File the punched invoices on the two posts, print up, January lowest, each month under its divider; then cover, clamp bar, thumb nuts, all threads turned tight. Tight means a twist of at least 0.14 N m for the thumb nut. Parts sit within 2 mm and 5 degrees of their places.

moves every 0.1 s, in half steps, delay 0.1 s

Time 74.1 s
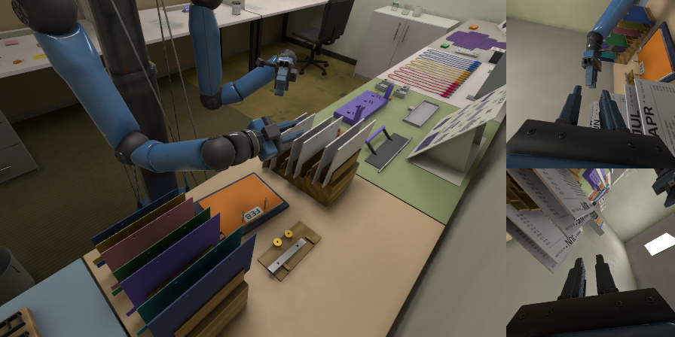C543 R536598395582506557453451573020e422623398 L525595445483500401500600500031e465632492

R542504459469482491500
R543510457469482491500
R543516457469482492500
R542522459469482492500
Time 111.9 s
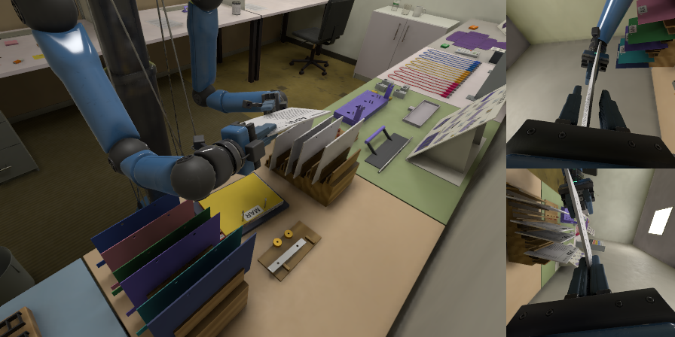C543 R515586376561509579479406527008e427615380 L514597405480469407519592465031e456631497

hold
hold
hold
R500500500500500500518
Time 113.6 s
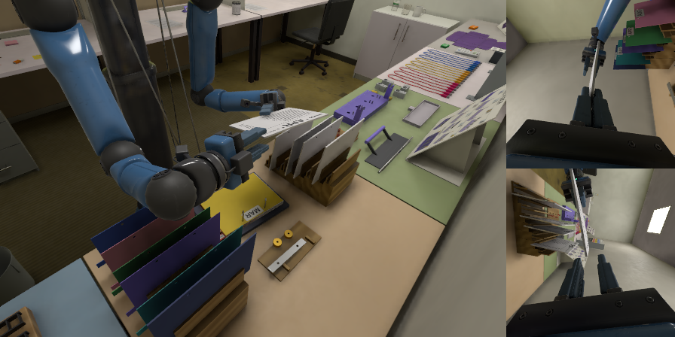C543 R509583363561509579479406527026e426611373 L512598407481472406517593469008e454631498

R499498502 L452524512527498515500
R499506502498504506500 L443522487530498518500
R498514499496508511500 L437520460528500517500
R498524499494512519500 L436534449523500513500
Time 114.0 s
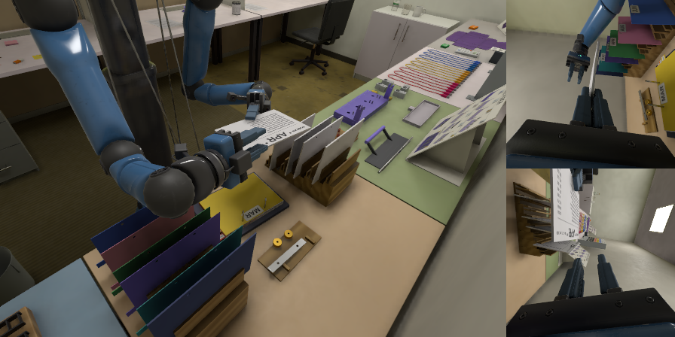C543 R509584364562512577483406528026e426611373 L501603407485490402506599489008e444628504

R497532501494514525500 L440554450518500510500
R497536503493516529500 L449572461509500505500
R497534503491516529500 L462588475
R497534503491516529500 L475598492
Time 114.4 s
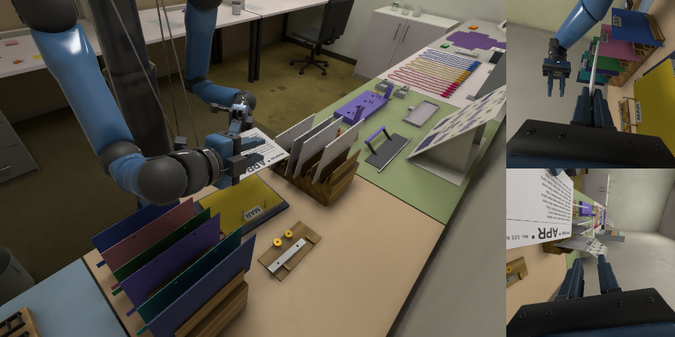C543 R508591364567528569504406534026e424614375 L489616397485499401499600500008e445627514

R495536503492518531500 L486598504
R496536501492518531500 L492582506
R494536500491516529500 L494562505
R493534502491516529500 L497534503
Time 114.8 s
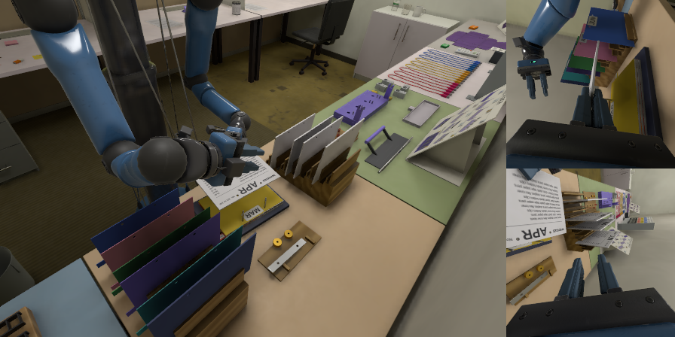C543 R507599364566547558530412537026e423616378 L486636397485499401499600499008e445626517

R493530502492514527500 L497512501
R496520501495510517500
R497512501497506510500 L500498500
hold
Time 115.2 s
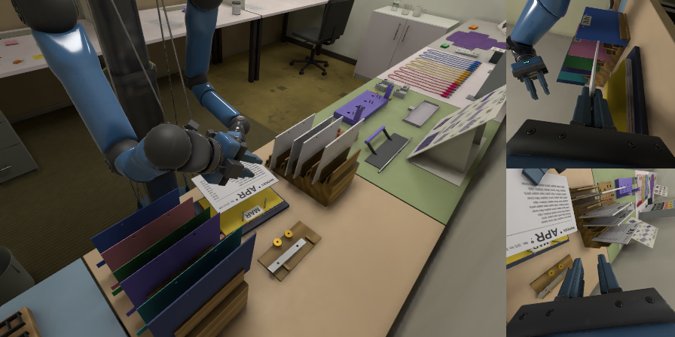C543 R506605364563561549547421538026e424617381 L485639397485500401499600500008e445626517

hold
hold
L504500495
L510502488
L517504478501500498500
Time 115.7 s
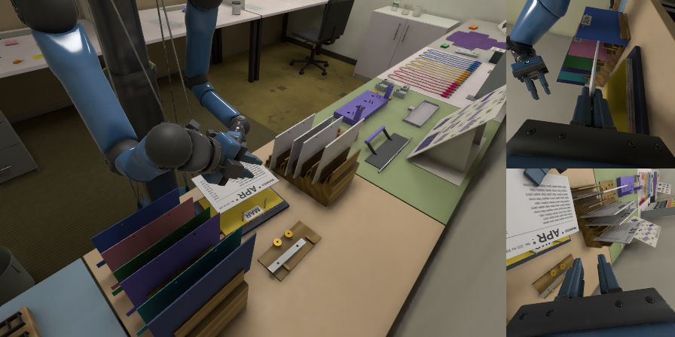C543 R506605364562562548548421538026e424617381 L486639397485500401499600500008e445626517

L522506471
L515504478
L507504490
L503506499
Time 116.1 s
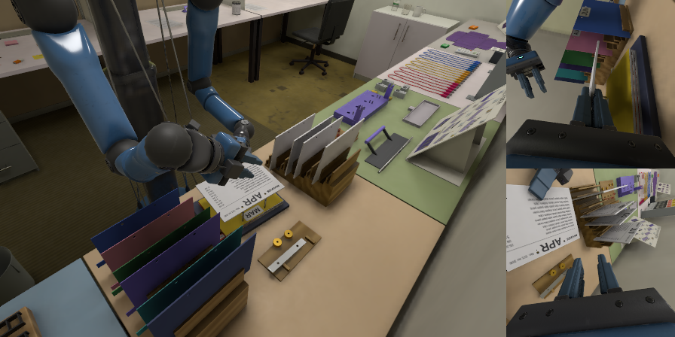C543 R506605364562561548548421538026e424617381 L490640392485500401500600500008e449628512

L499512502
L500520500502500501500
L500522500505500504500
L500522500506500506500
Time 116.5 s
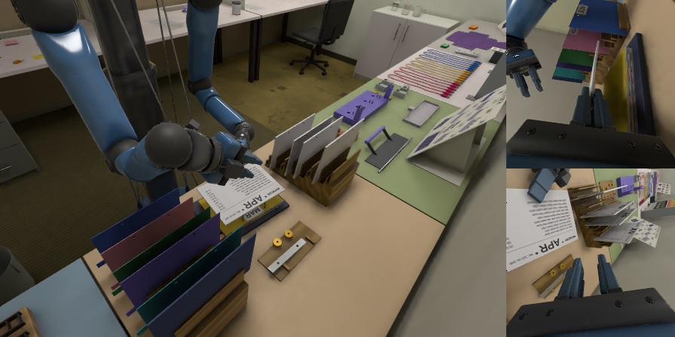C543 R506605364562561548548421538026e424617381 L490643392485501401500600501008e450628511

L500520500508500507500
L501516498508500507500
L501512498507498504500
L500508500505500504500
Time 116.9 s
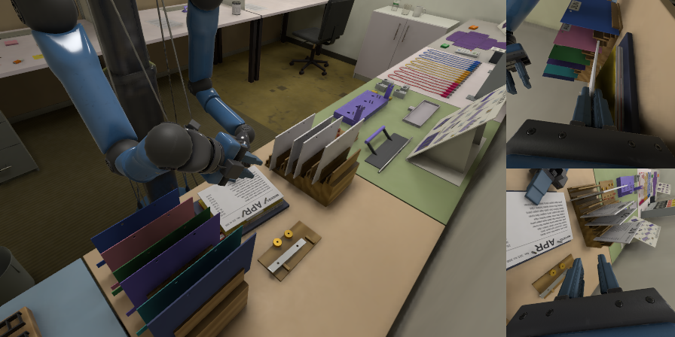C543 R506605364562561548548421538026e424617381 L490648391485506401495600507008e450629511

L500504500503500503510
hold
hold
hold
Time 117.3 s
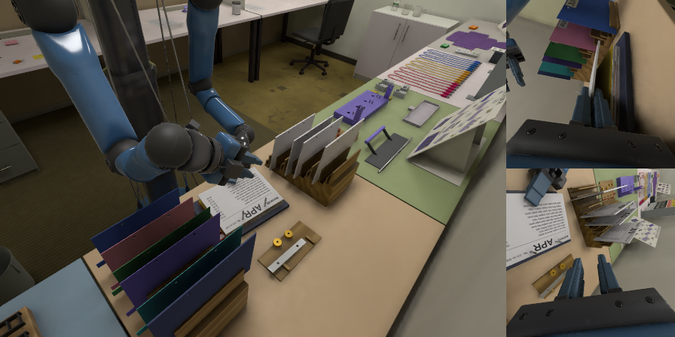C543 R506605364562561548548421538026e424617381 L490649391485508401493599510016e450629511

hold
hold
R492498500501502498506 L503498516
R480496498503504497500 L504496533500502500500
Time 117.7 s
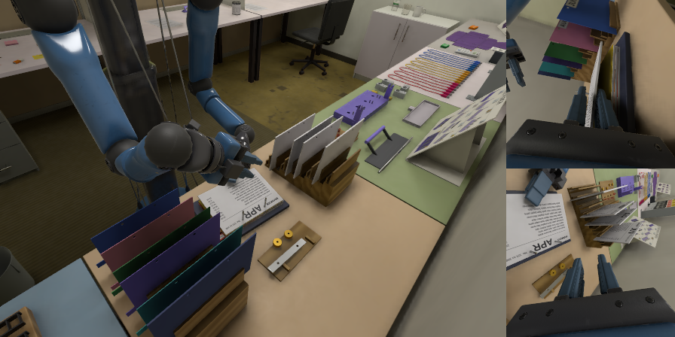C543 R506605364562561548548421538026e424617381 L490649392485508401493599509018e450629511

R456494495505508489500 L505494550
R433490494507512483500 L506492556500502500500
R419488492508514480500 L503482537499504497500
R413488490511514478500 L499468510498504493500
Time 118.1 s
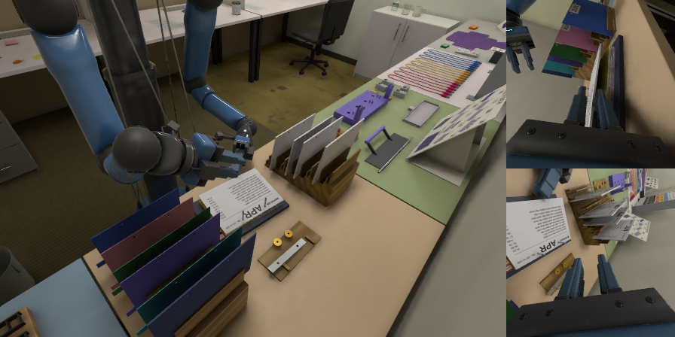C543 R495603363571553546543415531026e416621384 L492647402484508402493599510018e443627512

R414488486511514478500 L490442491494508486503
R416488487511514478500 L481420481490512478503
R419490490511514478500 L472410470489512474503
R423490491508514480500 L466408460489514474500
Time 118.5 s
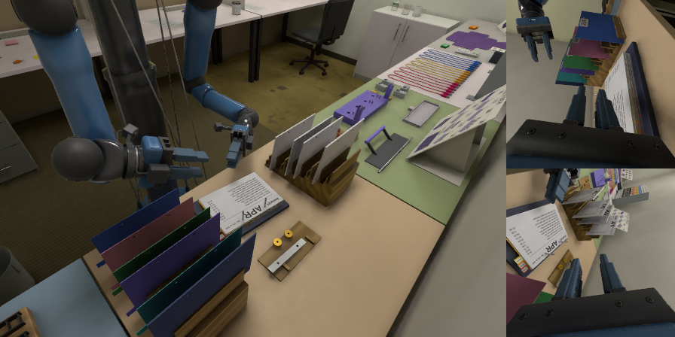C543 R476601360584536541531407519032e401628392 L489633400478506403506600505021e443627512

R424488489508514481500 L461410457489514474500
R423488486510514482500 L461414457487514473500
R418490487510514480500 L460422454487514473500
R416490487509514478500 L459436450487514473500
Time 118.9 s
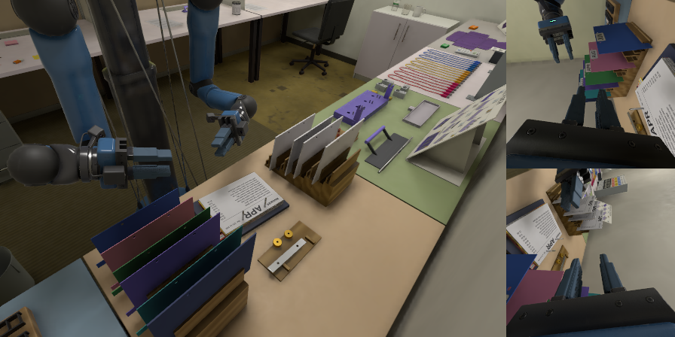C543 R458598357592521532518402510032e392630402 L480614390469503405527596495021e452629510

R414488486509514478500 L463462443488514471500
R418488487510514480500 L471484437486516471500
R438492489509510484500 L478496430486516471500
R461496492505506489500 L480500429488514471500
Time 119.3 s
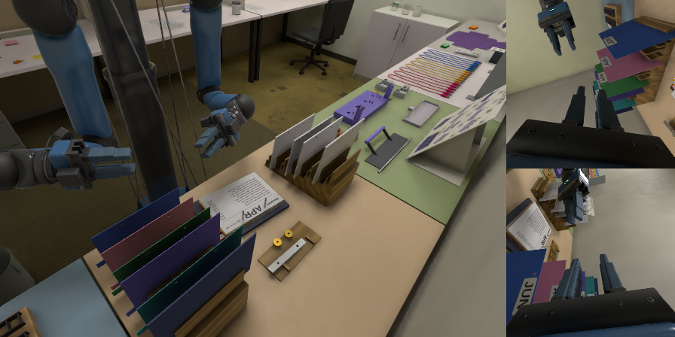C543 R440596355597504523503400501032e388631411 L473607376459502409546587481021e461631499

R480498496 L485502433488514471500
L492502439489514469500
L505500451489514469500
L515500465488516471500
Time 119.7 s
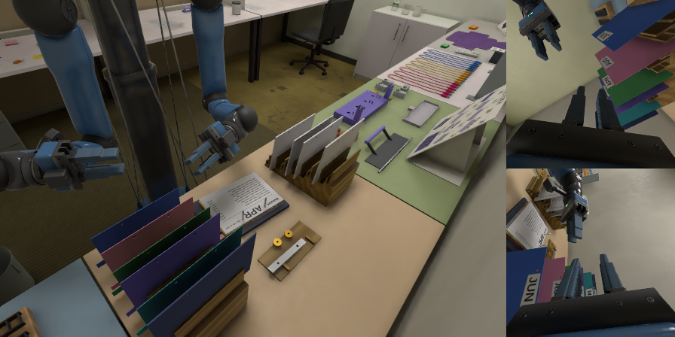C543 R436595354598500521500400500032e388632412 L470607362449505414562572468021e469631483

L523502474488516471500
L527502475489514469500
L527502475489514469500
L527502475488514471500
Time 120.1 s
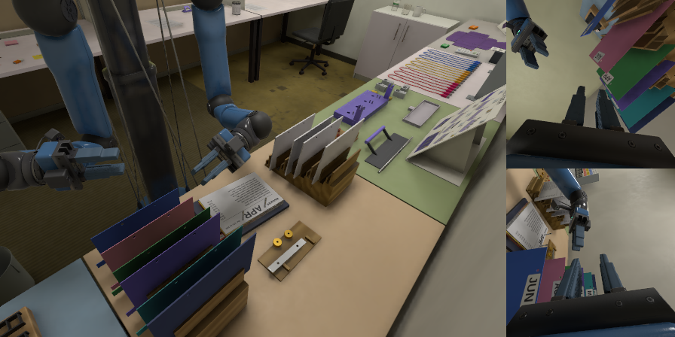C543 R436595354598500521500400500032e388632412 L475608355441510420572552454021e475629471

L527502475486514471500
L527504475487514469500
L527510475489514469500
L527516475489514469500
